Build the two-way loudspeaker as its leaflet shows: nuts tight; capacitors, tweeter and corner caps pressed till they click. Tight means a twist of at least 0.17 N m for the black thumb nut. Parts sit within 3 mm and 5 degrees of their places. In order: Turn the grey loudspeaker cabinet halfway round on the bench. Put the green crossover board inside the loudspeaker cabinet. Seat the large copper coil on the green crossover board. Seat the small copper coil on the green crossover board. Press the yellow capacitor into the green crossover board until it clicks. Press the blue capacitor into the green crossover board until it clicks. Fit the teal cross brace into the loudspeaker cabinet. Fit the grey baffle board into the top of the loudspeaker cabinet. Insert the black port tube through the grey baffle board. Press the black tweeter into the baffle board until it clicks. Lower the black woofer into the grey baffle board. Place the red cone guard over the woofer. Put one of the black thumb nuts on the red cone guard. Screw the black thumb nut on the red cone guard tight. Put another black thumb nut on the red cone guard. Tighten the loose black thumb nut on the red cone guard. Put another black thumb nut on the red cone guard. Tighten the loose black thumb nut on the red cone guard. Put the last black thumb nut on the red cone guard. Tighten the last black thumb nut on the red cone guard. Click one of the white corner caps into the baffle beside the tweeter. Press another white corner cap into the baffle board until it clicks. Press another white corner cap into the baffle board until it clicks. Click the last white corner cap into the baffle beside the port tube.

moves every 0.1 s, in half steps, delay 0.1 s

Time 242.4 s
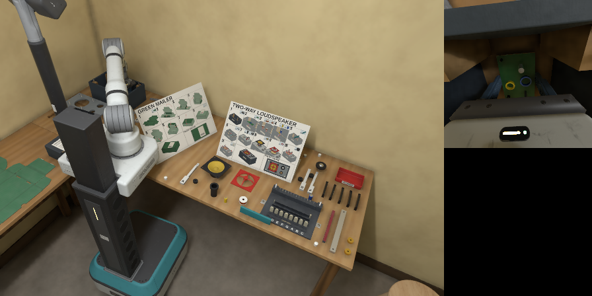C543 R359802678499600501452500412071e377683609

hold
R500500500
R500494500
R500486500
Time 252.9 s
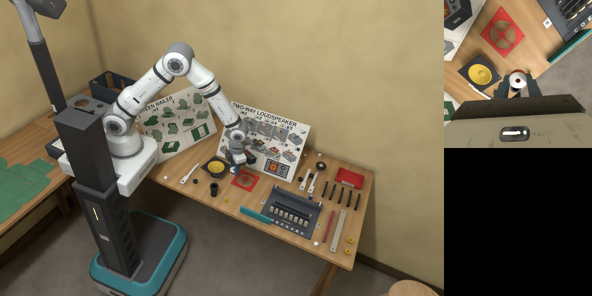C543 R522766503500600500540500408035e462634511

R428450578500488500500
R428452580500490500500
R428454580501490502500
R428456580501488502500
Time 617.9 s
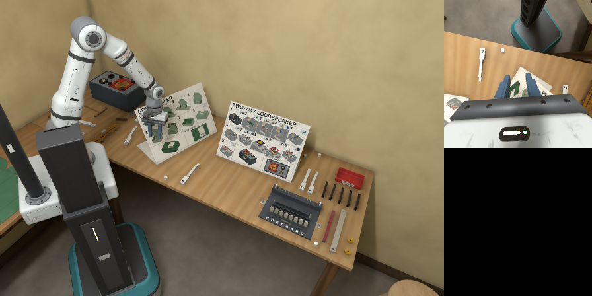C543 R433761535496598480402500521033e396627518

R534592435496516501500
R532584439494516499500
R530574446494514499500
R522558459497510500500
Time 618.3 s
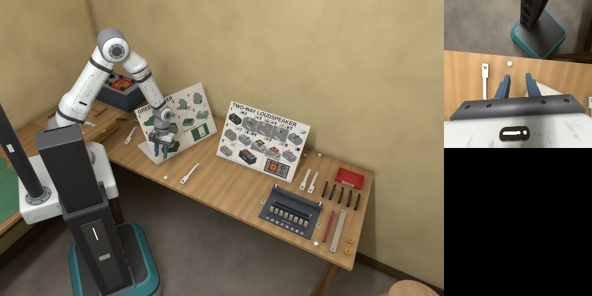C543 R440780522492597478405500532033e414639519

R514540472498506501500
R508520484
R502508493499502498500
R500500500
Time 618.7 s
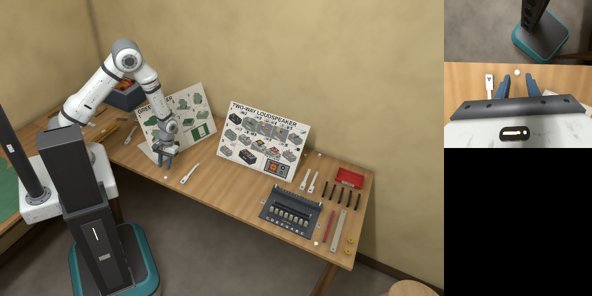C543 R443787517491597477407499536033e419643518

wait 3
R500500500
hold
hold
R500510500500500500497
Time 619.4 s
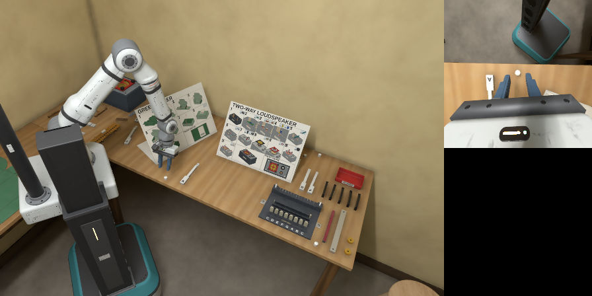C543 R443787517491597477407500536033e419643518

R502524499
R503546498
R503560498
R502560499
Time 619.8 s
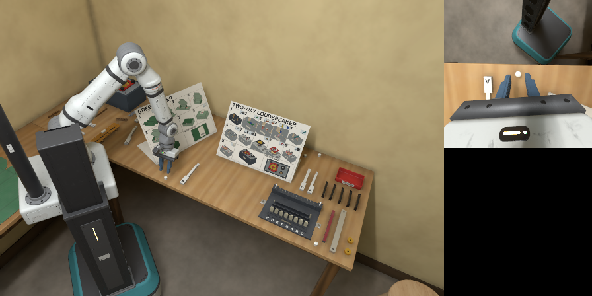C543 R443796516491597477407500536030e425649520

R500548500
R499536498
R500526500
R501514502
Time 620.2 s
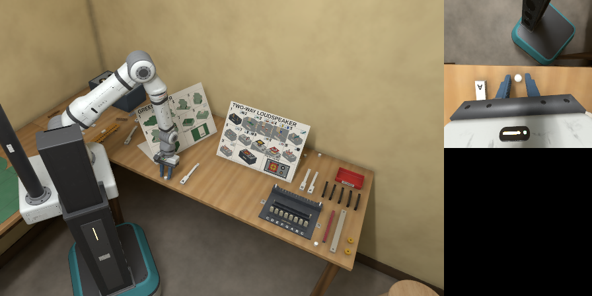C543 R443804516491597477407500536030e430656522

hold
R500500500
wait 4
R500500500500500500470
hold
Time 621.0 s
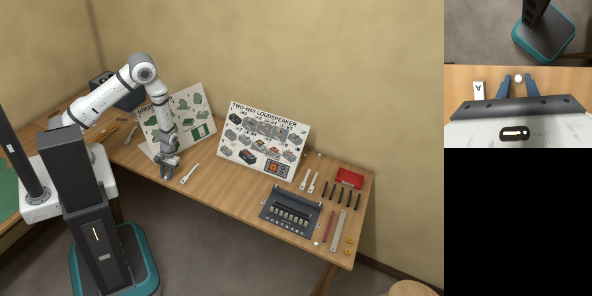C543 R443805516491597477407500536030e430657522

hold
hold
hold
hold
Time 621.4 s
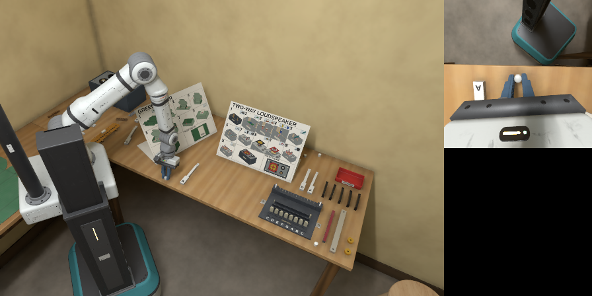C543 R444805516491597477407500536015e430657522

R500494500
R500484500
R500466500
R500446500
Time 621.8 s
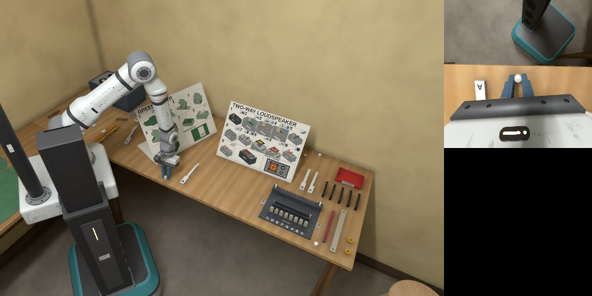C543 R444801516491597477407500536015e428654521

R498426501500498500500
R496412501
R488406504500490503500
R473408510500476503500
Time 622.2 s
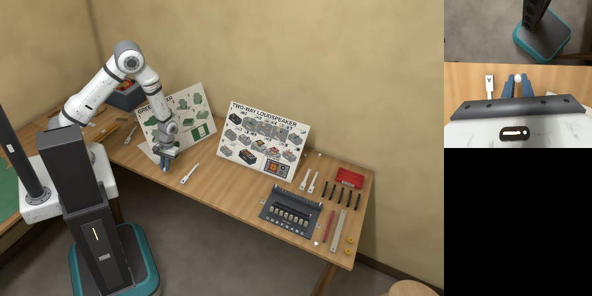C543 R443784517492597477406500533015e417641517

R460418517500464500500
R453430520500460500500
R453440520500460500500
R455446520498460501500
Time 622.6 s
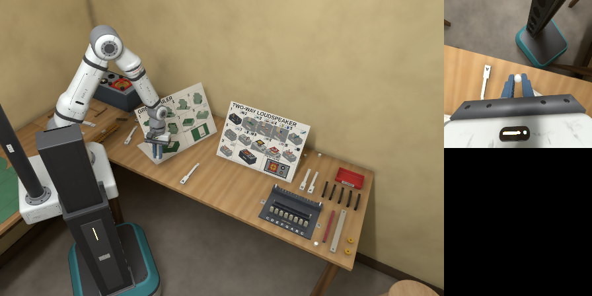C543 R434769520499597476400500507015e400628516

R455450523498460501500
R451454528501460502500
R450460534501460502500
R450466539501460502500
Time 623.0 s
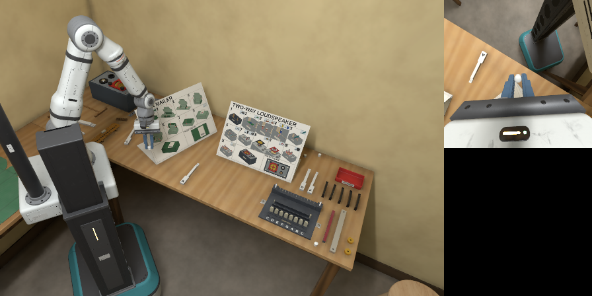C543 R424759526505597476402500478015e385621514

R450472547500460500500
R448476551500460500500
R447480553501460502500
R447482556501460502500
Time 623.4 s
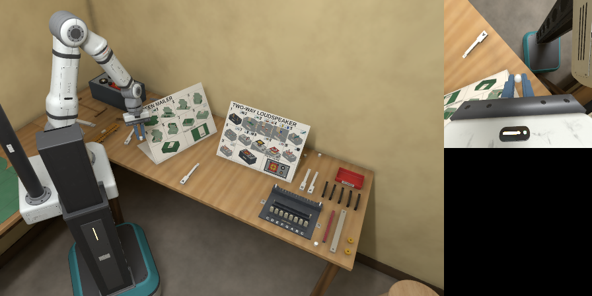C543 R413754536512597478413500451015e373618513

R446486562501460502500
R444488566500460500500
R444490569500460500500
R443494571501460502500
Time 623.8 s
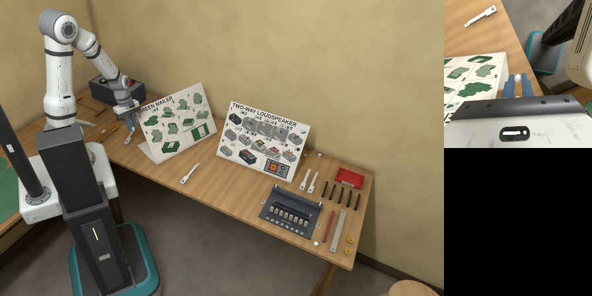C543 R401751549519597482431500428015e366617514

R443496574501460502500
R442498577501460502500
R440500581501460502500
R440500581501460502500
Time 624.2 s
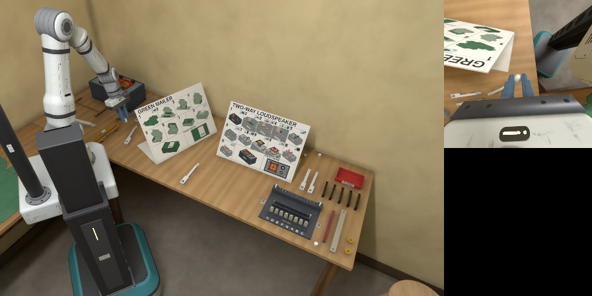C543 R389751565522597489454500411015e362618520

R442502583501460502500
R442502583501460502500
R442504583500460500500
R443504584500460500500
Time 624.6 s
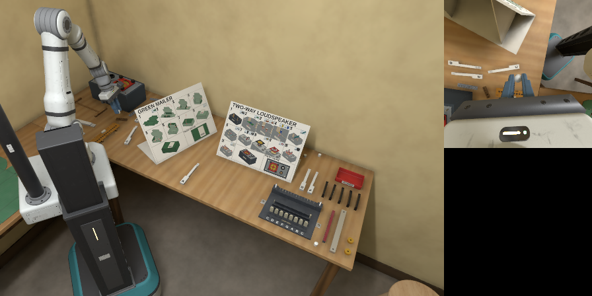C543 R377751582525597495481500402015e357621528

R442504587501460502500
R442506587501460502500
R442508587501458502500
R442508587500458500500
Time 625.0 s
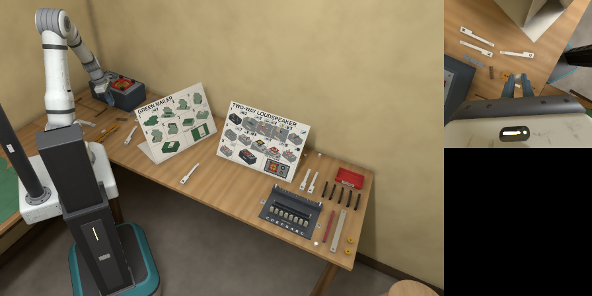C543 R364752599525597502511500401015e352625537

R443508589500460500500
R445508590501460502500
R445510590501460502500
R443510591501460502500
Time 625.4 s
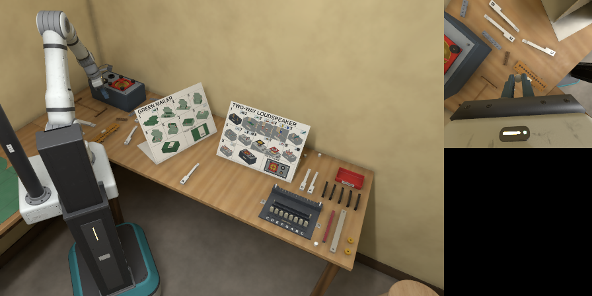C543 R353754618523597509539500408015e347631547

R444510593501460502500
R445512595501458502500
R445514595501458502500
R445514595502460499500
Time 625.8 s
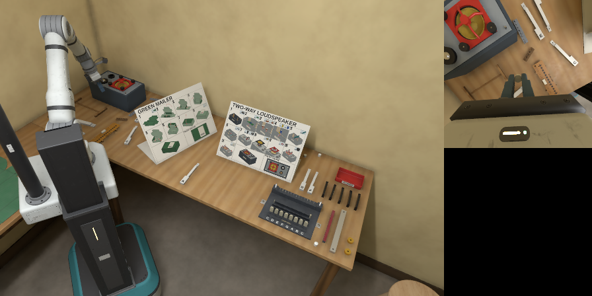C543 R341756637519597515564500423015e342640558

R445514595502460499500
R447514596501460502500
R447516596501460502500
R445516597501460502500
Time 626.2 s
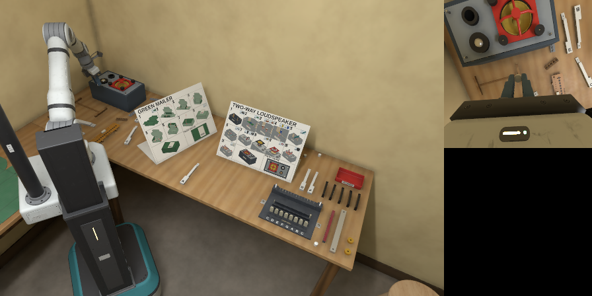C543 R329759657514597520583500444015e337653568

R444516596501458502500
R445514595501458502500
R449514589501462502500
R453514584501466502500
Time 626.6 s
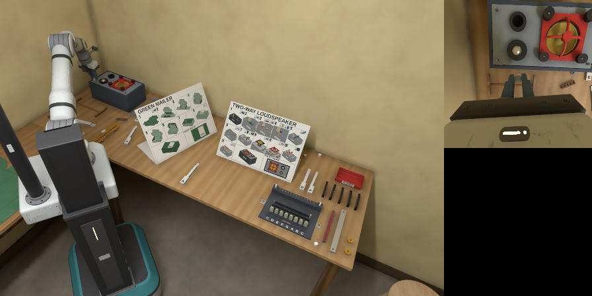C543 R318762676507597523595500470015e333670579

R462512567503472500500
R474506546502480499500
R485500523502490499500
R494500509501496502500
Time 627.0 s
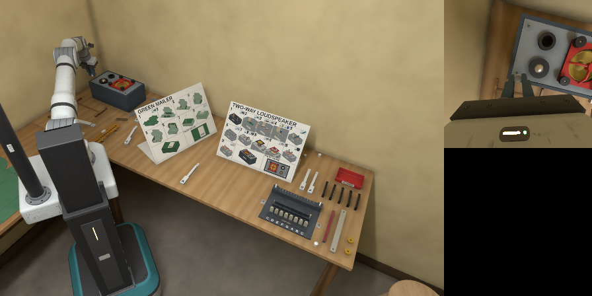C543 R312764686504597524599500485015e331686584

hold
hold
hold
hold
hold
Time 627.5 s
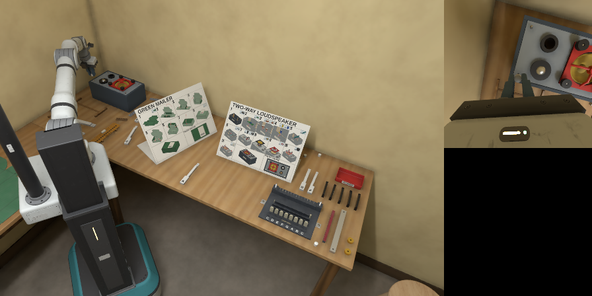C543 R312764687503597525599500485015e331686584

hold
R500506500
R500514500
R500524500
R499530498
R499532498
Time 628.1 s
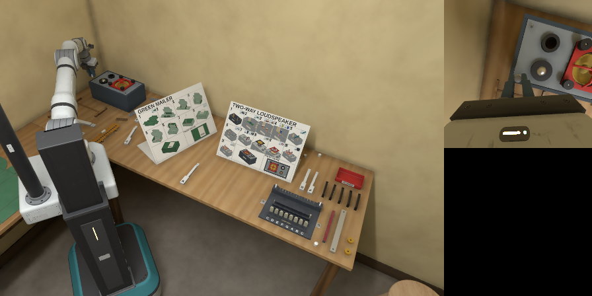C543 R312768687503597524599500485015e331688585

R500528500
R502522499
R502516499
R500514500
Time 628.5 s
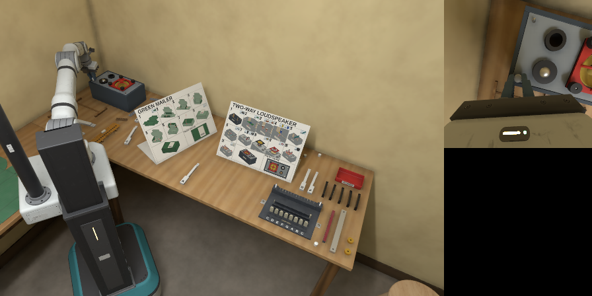C543 R312773687503597525599501485015e331690586

hold
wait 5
R500510500
R500516500
R500522500
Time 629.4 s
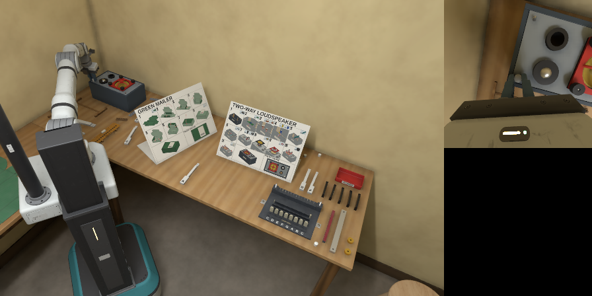C543 R312774687503597525599501485015e331691586

R500526500
R500530500
R500530500
hold
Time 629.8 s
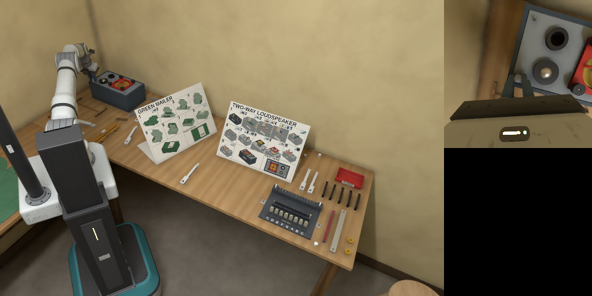C543 R312774687503596526599501485015e330691586

R500528500
R500522500
R500514500
R500508500497500500500
R500504500
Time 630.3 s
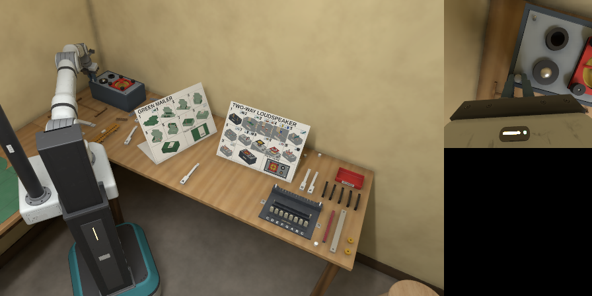C543 R312774687504597525599500485015e330691586

R500502500
hold
hold
hold
hold
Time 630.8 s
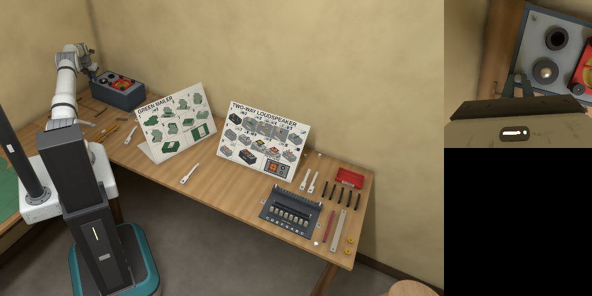C543 R312774687504597525599500485015e330691586

R500502500498500501515
hold
hold
hold
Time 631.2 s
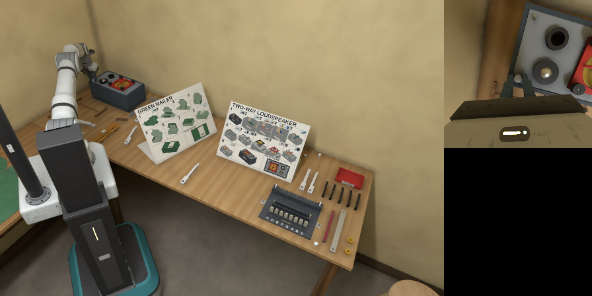C543 R312775687504597524599500485027e330691586

hold
hold
R500494500
R500486500
R502472499
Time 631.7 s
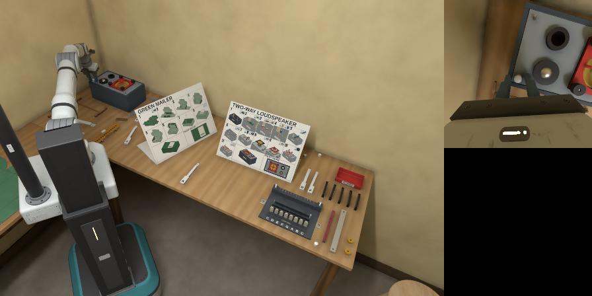C543 R312774687503597524599500485030e331691586

R504456495
R514440485502498499500
R531428468502494499500
R548428450500490500500
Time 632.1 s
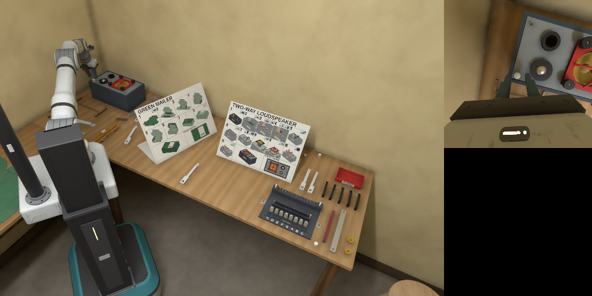C543 R313764685504597525599500486030e333678582

R558436437500488500500
R564444431500488500500
R566450427500486500500
R569454425500484500500
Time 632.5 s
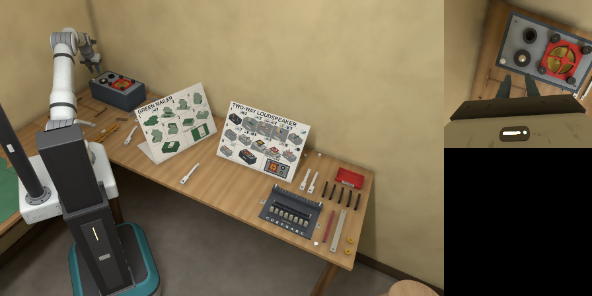C543 R325751672501597526600500495030e340656571

R569458425500482500500
R569460425500480500500
R569464425500478500500
R570466424502476499500
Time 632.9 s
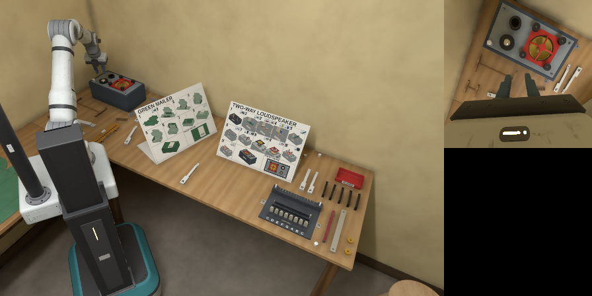C543 R340743657498596527600500508030e349640558

R570466424503476500500
R570466424501476502500
R570468424500476500500
R564470428500476500500
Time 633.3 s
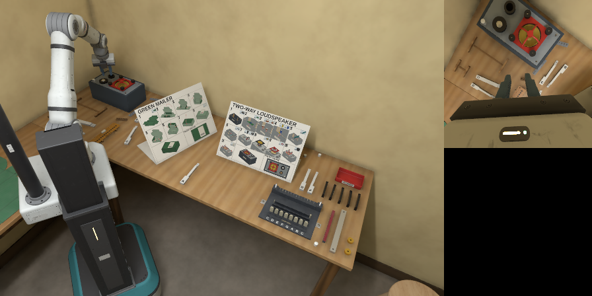C543 R354736641493596528597500525030e357629545

R554472438501478502500
R542478452501482502500
R526488468500488500500
R514494482
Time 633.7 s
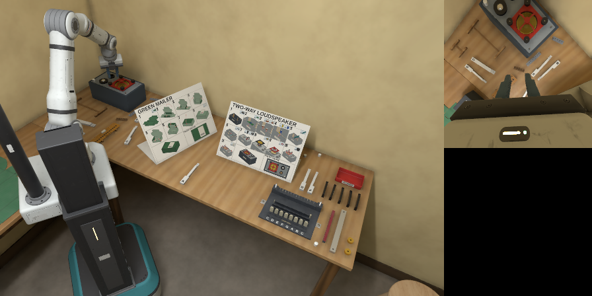C543 R365731629488595528592500539030e361624536

hold
hold
hold
hold
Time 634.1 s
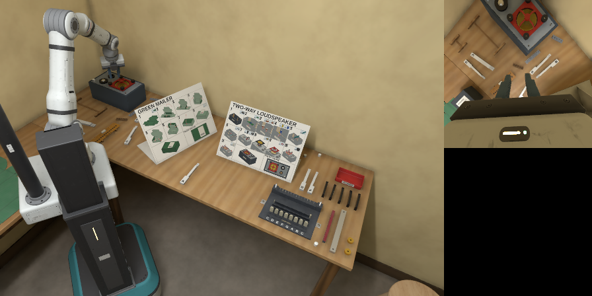C543 R366730628488596527592500540030e361624535

B497500501
B492500502
B485500505
B479500508
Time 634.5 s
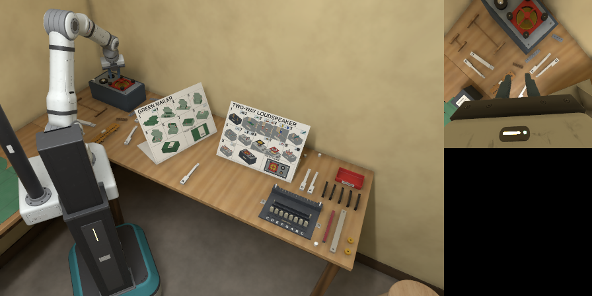C543 R367731625488596527592500540030e362624532

B473500511
B467500514
B461500517
B456500519
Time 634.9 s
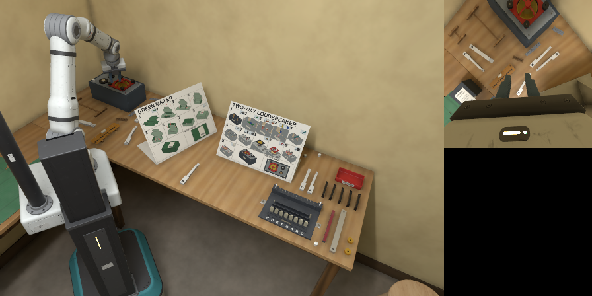C543 R371731614488596527591500541030e367624521

B452500522
R499500498 B448499524
B445499527
B442499528
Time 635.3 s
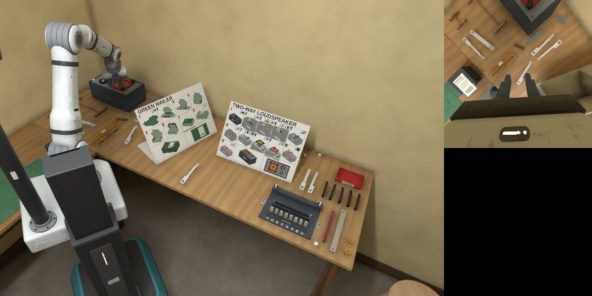C543 R376731595487596526590500544030e375624502

B440499529
B438498530
B438498532
B438498531
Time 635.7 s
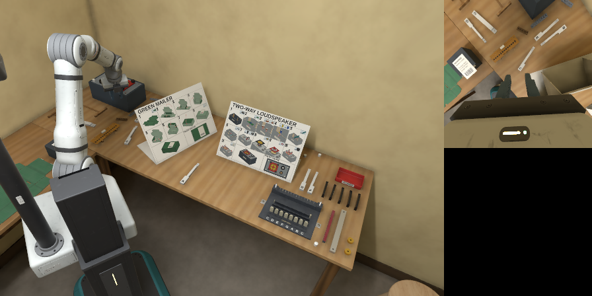C543 R382731573485596526587500549030e386624481

B439498530
B440497530
B442497530
B445497528
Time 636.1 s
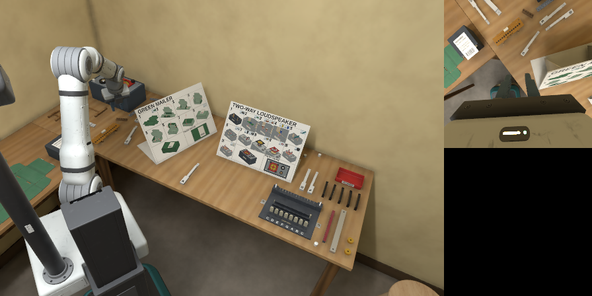C543 R388730552484596525585500553030e396624460

B449497525
B453497522
B457497519
B461497516
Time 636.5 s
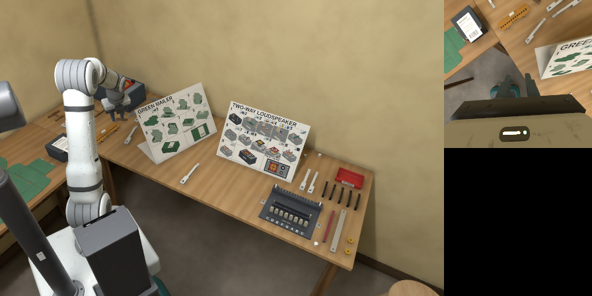C543 R392730535483596524582500557030e405624443

R501500502 B467497513
B474497509
B480497505
B486497501
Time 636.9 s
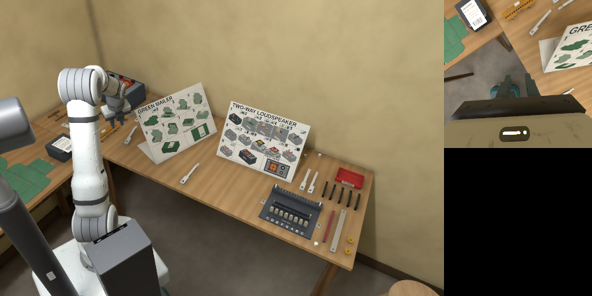C543 R394730525482596523580500560030e410624434

B492497499
B497497497
B499497491
B500497481
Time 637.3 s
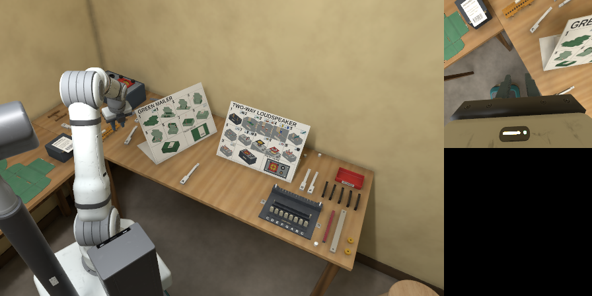C543 R395731523482596523580500560030e412624432

B500497469
R504498499 B501496458
B501496447
R503500500 B501496435
